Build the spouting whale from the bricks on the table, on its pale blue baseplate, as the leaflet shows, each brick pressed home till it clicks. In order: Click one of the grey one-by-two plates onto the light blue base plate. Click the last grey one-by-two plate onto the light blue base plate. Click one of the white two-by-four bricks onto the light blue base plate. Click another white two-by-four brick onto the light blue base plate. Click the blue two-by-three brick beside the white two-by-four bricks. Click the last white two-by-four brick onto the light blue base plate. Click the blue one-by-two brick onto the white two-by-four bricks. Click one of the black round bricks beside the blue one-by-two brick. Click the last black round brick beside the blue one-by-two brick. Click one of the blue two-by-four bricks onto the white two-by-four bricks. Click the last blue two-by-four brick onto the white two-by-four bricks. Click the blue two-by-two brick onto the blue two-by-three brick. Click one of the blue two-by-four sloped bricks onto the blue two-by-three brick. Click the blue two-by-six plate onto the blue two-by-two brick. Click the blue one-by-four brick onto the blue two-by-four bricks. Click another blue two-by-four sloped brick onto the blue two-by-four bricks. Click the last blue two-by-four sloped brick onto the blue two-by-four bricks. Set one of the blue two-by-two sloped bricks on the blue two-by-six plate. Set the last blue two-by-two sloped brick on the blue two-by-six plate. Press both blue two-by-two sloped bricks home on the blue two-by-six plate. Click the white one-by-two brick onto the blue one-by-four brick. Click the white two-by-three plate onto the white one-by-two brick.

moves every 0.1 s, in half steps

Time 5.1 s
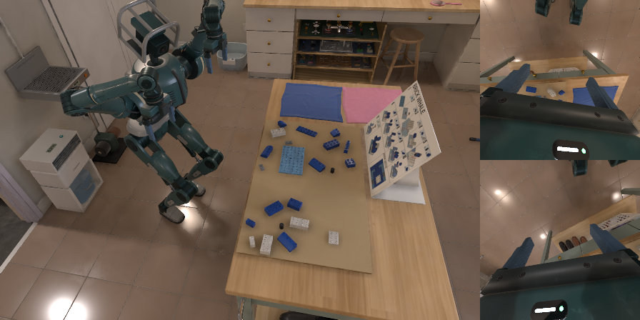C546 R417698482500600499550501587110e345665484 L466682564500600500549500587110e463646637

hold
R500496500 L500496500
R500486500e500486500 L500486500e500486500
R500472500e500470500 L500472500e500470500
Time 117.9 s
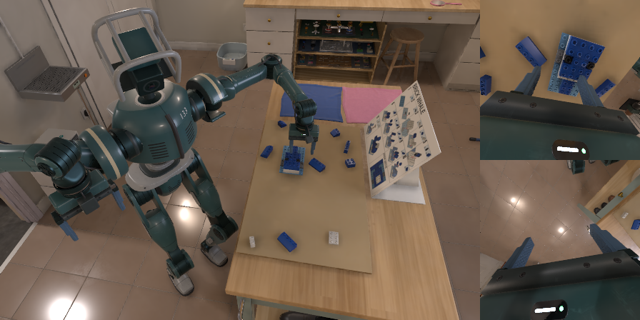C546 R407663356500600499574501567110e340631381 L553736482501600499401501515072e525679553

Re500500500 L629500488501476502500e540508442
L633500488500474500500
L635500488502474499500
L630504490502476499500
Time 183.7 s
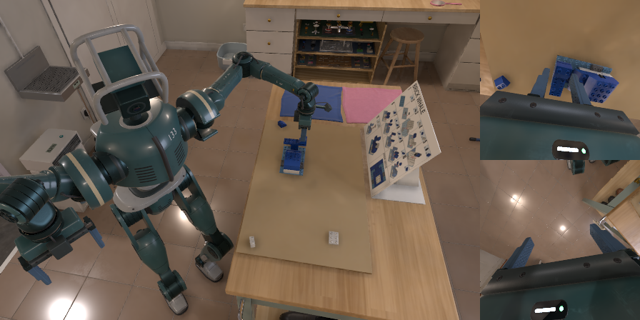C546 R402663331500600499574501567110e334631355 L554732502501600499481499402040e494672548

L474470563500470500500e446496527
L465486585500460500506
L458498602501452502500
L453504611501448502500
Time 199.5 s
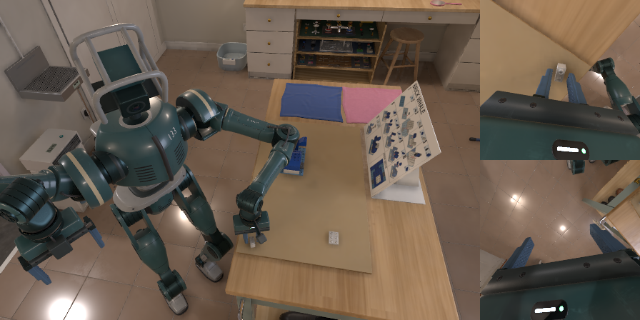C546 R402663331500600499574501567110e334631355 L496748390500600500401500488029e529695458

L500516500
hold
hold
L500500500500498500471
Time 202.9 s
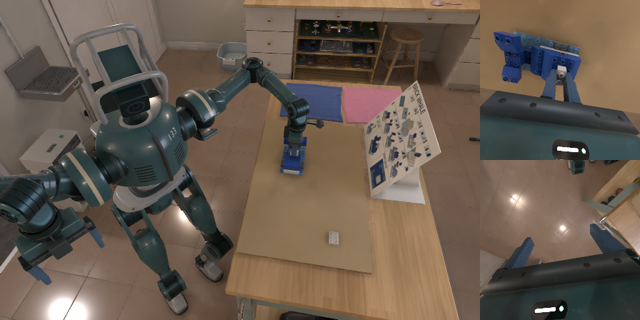C546 R402663331500600499574501567110e334631355 L542732477501600500478500402015e504675542

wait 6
L497504499498500501500
L494510501
L494512501
L498510501
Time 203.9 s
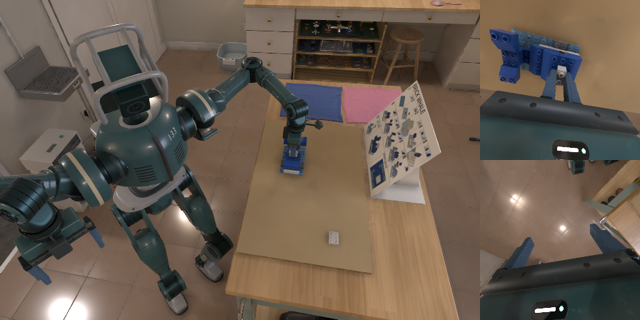C546 R402663331500600499574501567110e334631355 L541733477500600499478499402015e503675542

hold
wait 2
L499502498
L497502499
L499502498
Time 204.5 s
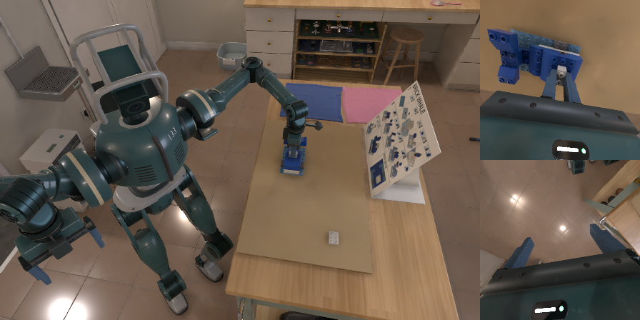C546 R402663331500600499574501567110e334631355 L541734477500600499478499402015e503675542

hold
L502502499
L503502501
L501502502
L499502503
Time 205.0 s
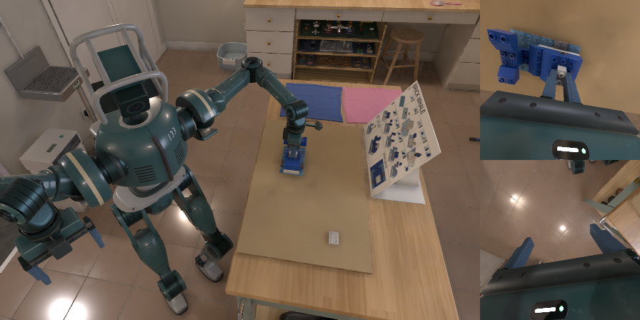C546 R402664331500600499574501567110e334631355 L541734477500600499478499402015e503675542

L498506501
L500510500
L500514500500500500500
L500514500
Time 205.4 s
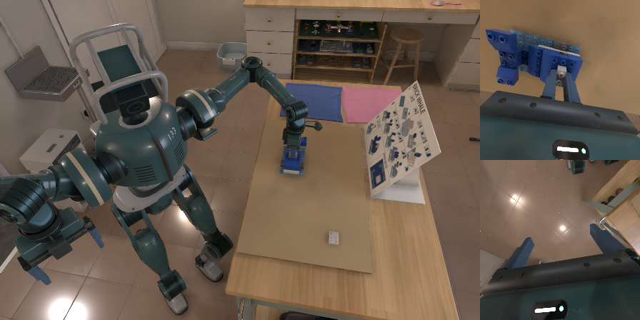C546 R402663331500600499574501567110e334631355 L541735477501600499478499402015e503675542

hold
hold
L500506500
L499500498500500500510
L499500498500500500509
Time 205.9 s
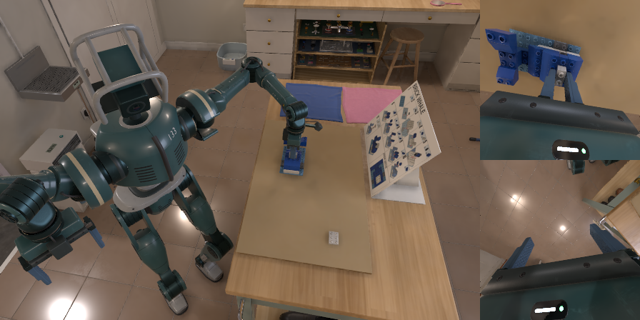C546 R402664331500600499574501567110e334631355 L541735476500600499478499402023e503675542

hold
L500498500
hold
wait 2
L501486497
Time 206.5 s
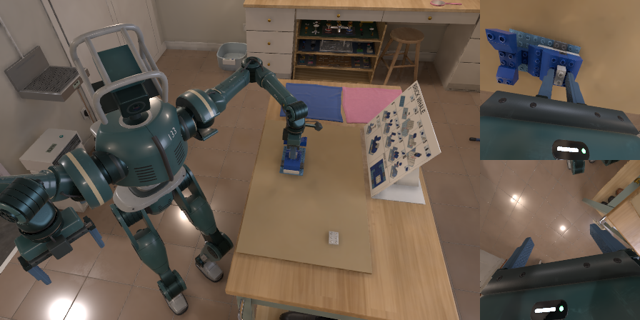C546 R402663331500600499574501567110e334631355 L541735476500600499478499402024e503675542

L503472492
L510464470
L517464444
L527476412
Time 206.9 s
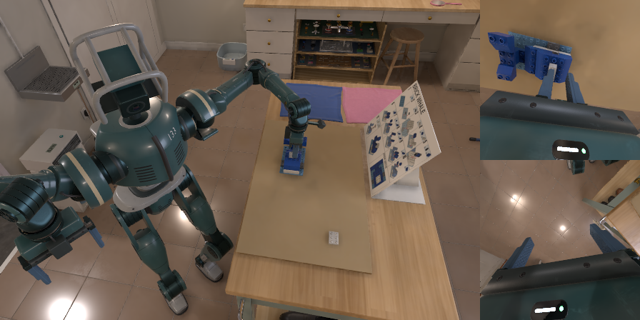C546 R402663331500600499574501567110e334631355 L543728470501600499478499402024e509676538

L535492388500500500538
L539500375
L540502372500498500500e574522381
L539500370502498499500e561514377
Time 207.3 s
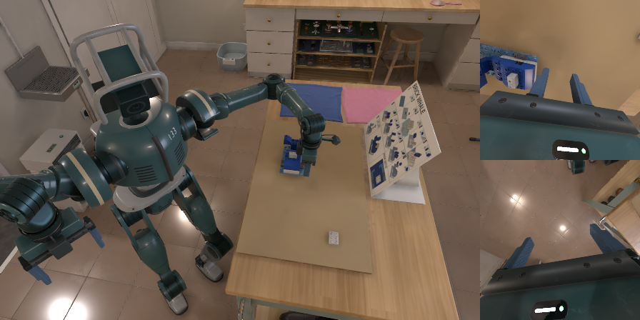C546 R402663331500600499574501567110e334631355 L550727445500600499479499402047e526682516

L538500371e549506372
L539502370e535508370
L540504372e522508367
L541518374e511502367
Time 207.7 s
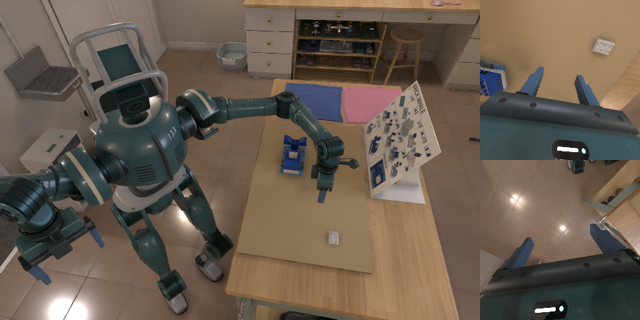C546 R402663331500600499574501568110e334630355 L558727417499600500479500402062e534683487

L540534376e497508367
L534554395e488516383
L525568422499498498500
L519560457
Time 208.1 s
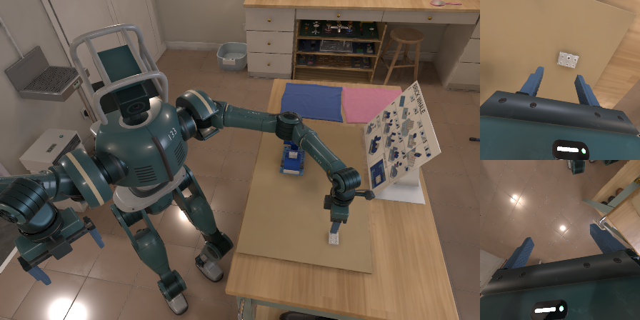C546 R402663331500600499574501567110e334631355 L565737395499600500480500402062e532686462

L511542481
L506522495
hold
hold
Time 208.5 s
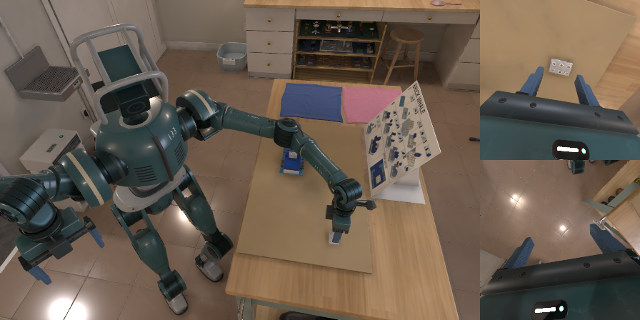C546 R402663331500600499574501567110e334631355 L566743392500600500480500402062e531688458

L501500502
hold
hold
hold
L500510500500502500500
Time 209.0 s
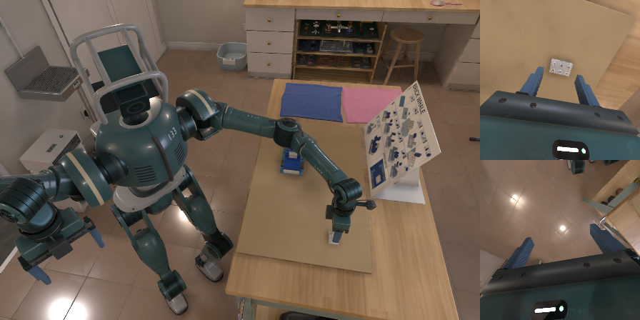C546 R402663331500600499574501567110e334631355 L566743392500600500480500402062e531688459

L499524498
L499538498500502500500
L499542498
L500532500
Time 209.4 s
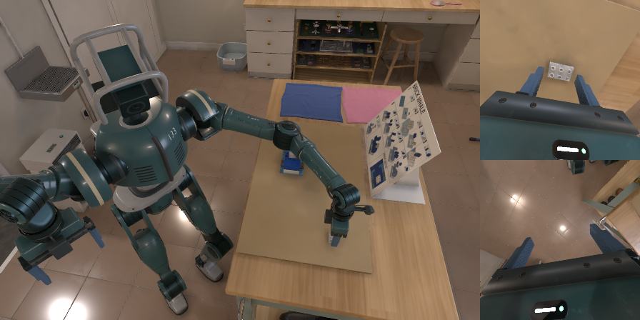C546 R402663331500600499574501567110e334631355 L566749391500600500479500402062e530691458

L500518500
L500506500
L500502500
L500500500499500498460
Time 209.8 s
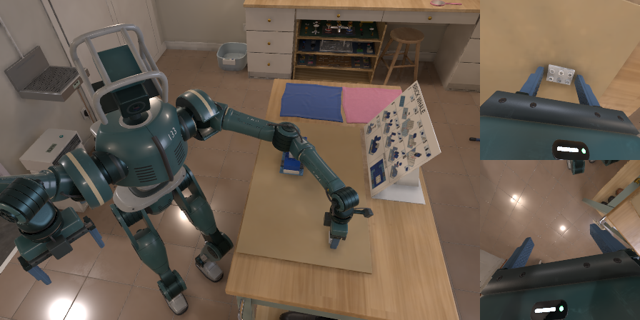C546 R402663331500600499574501567110e334631355 L566752391500600500479500402062e530692458

L500500500499500498460
L501500502500500500460
L501500502501500502460
L500500500500500500490
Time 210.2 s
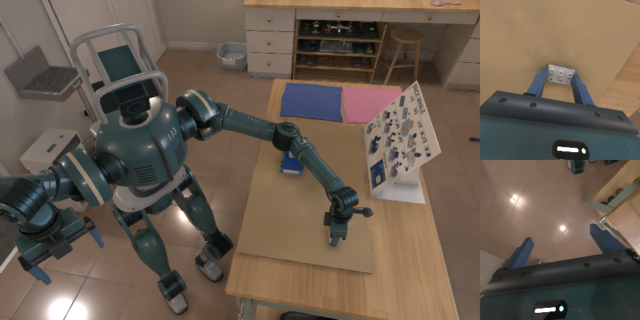C546 R402663331500600499574501567110e334631355 L566752392500600500479500402047e530692458

L499500498500500500490
L500500500500500500490
hold
hold
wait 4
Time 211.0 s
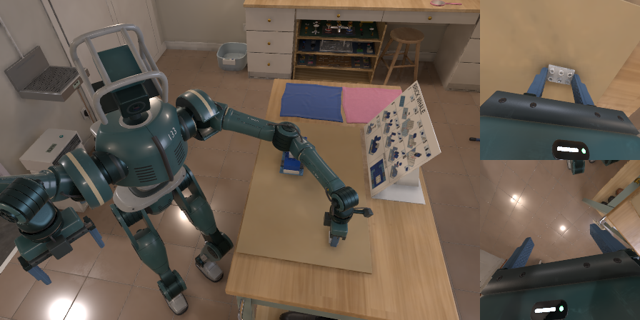C546 R402663331500600499574501567110e334631355 L566752392500600500479500402047e530692458

L498486505
L495470516
L490444541
L481422568
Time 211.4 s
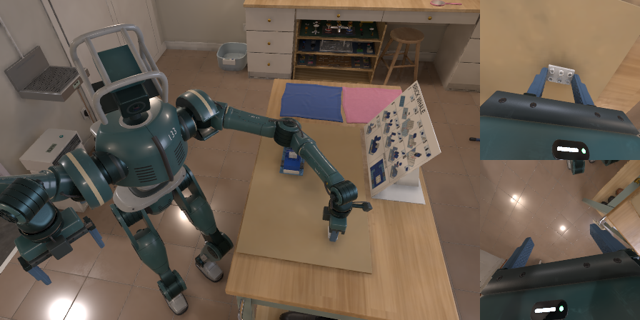C546 R402664331500600499574501567110e334631355 L565746396501600499479500402047e532690464

L470412596
L464414615
L462436625
L461460627502502504500
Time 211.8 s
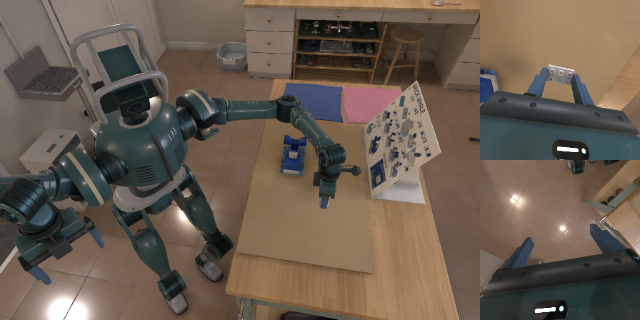C546 R402663331500600499574501567110e334631355 L558729419502600499479499402047e534684490

L460482628
L461494627
L461500627
L461500627
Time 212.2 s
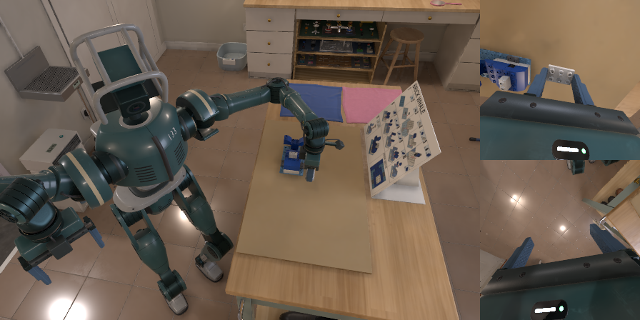C546 R402663331500600499574501567110e334631355 L550726446501600500478500402047e525681517

L462500625
L462500620
L468500601
L476502577
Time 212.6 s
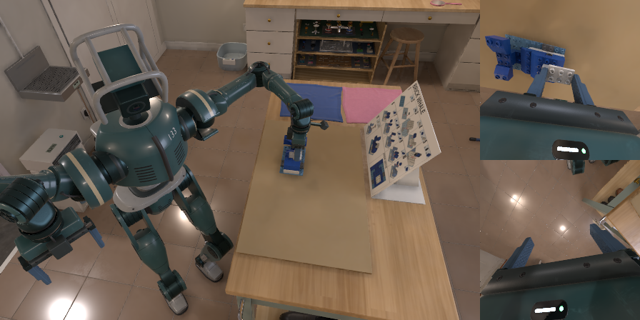C546 R402663331500600499574501567110e334631355 L543726470501600500478500402047e509676538

L487510545
L494516519
L498512505
L501504502
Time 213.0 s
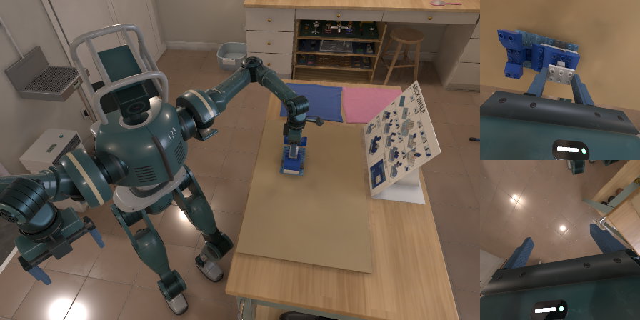C546 R402663331500600499574501567110e334631355 L541729476500600500478500402047e504674542

hold
hold
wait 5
L498504501
L498508501497500499500
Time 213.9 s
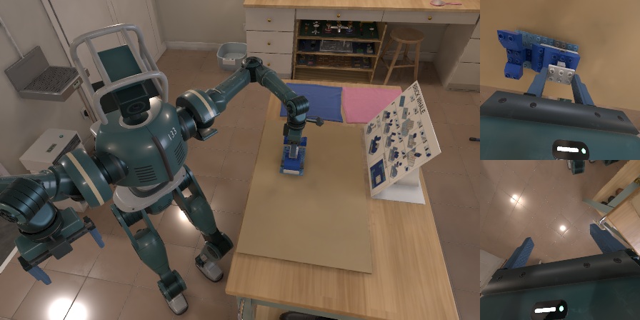C546 R402663331500600499574501567110e334631355 L541729476500600500478500402047e504674542

L498510501e496506504
L498508501
L500506500
hold
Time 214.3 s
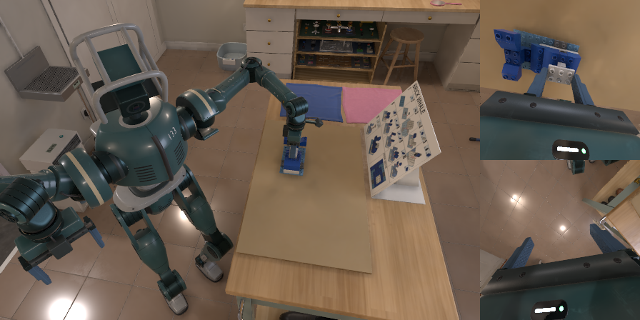C546 R402664331500600499574501567110e334631355 L541730477501600499478499402047e503675543

L500500500
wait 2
L501500502
hold
L498502501
L497502499
L499502498
L501502497
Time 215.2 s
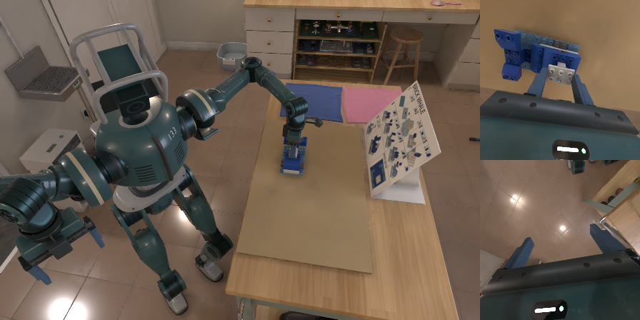C546 R402663331500600499574501567110e334631355 L541731477501600499478499402047e503675543

L502502499
L503504501
L501506502
L500510500
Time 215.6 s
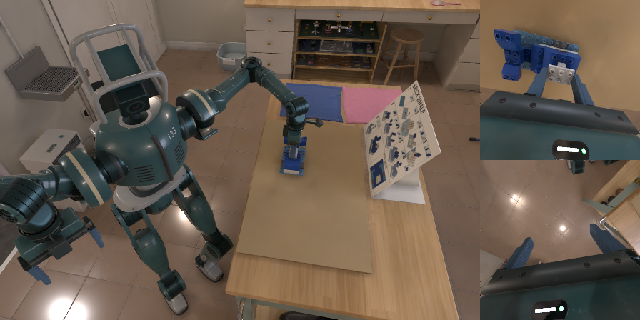C546 R402663331500600499574501567110e334631355 L541731477501600499478499402047e503675543

L500516500
L500516500
hold
hold
L500508500
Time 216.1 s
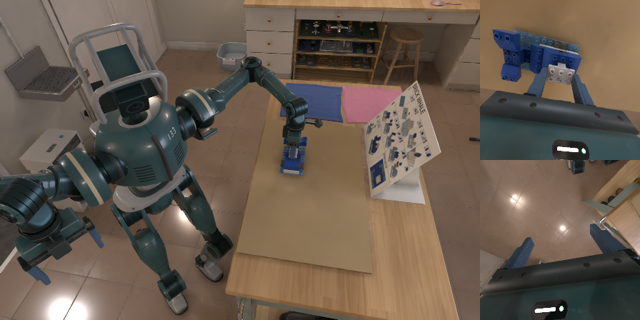C546 R402664331500600499574501567110e334631355 L541731477501600499478499402047e503675543

L500502500500500500510
L500500500500500500509
hold
hold
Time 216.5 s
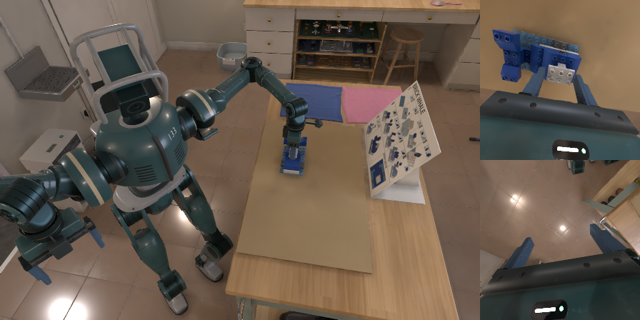C546 R402663331500600499574501567110e334631355 L541731477501600499478499402056e503675543

hold
hold
L497490499
L491476500500500500540
L475454499500500500540
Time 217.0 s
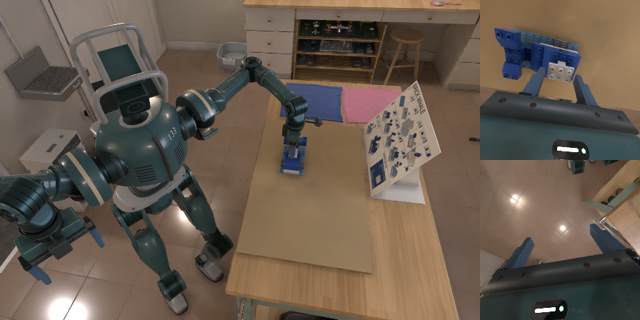C546 R402663331500600499574501567110e334631355 L540729477501600499478499402058e503675543

L460436500500500500540
L461426502500500500540
L471428501500500500534
L485446501
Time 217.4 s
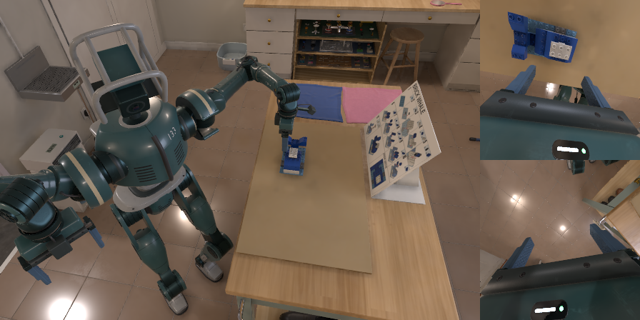C546 R402663331500600499574501567110e334631355 L532714477502600499478499402094e500674545

L495468498
L499486498
hold
hold
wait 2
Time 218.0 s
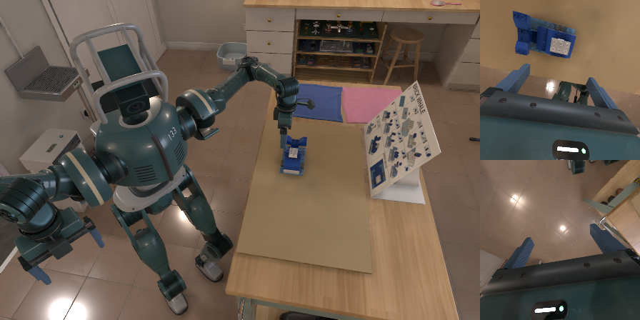C546 R402663331500600499574501567110e334631355 L532710477501600499478499402110e501675544

hold
L503500501
hold
hold
hold
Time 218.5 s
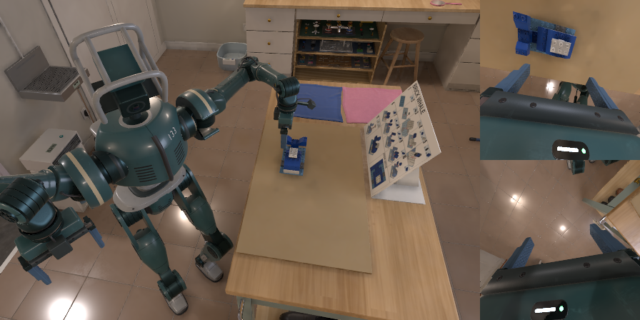C546 R402663331500600499574501567110e334631355 L532710477501600499478499402110e501675544

hold
hold
hold
hold
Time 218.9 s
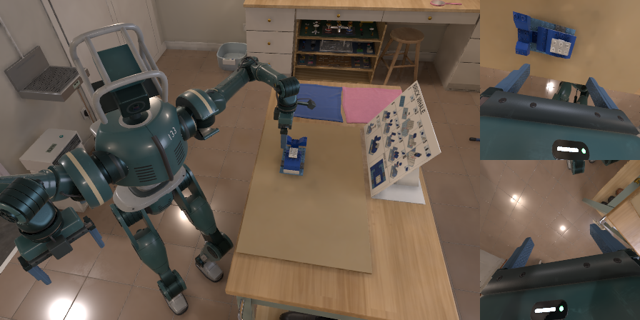C546 R402663331500600499574501567110e334631355 L532710477501600499478499402110e501675544

hold
hold
hold
hold
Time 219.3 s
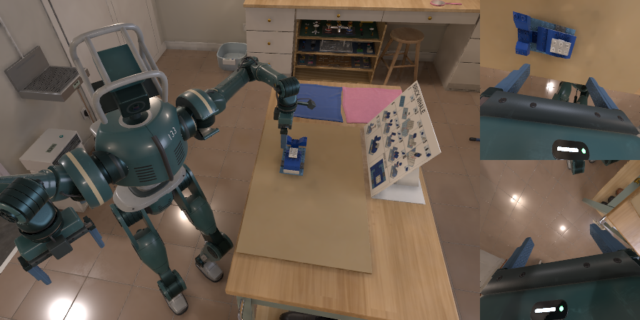C546 R402663331500600499574501567110e334631355 L532710477501600499478499402110e501675544

done
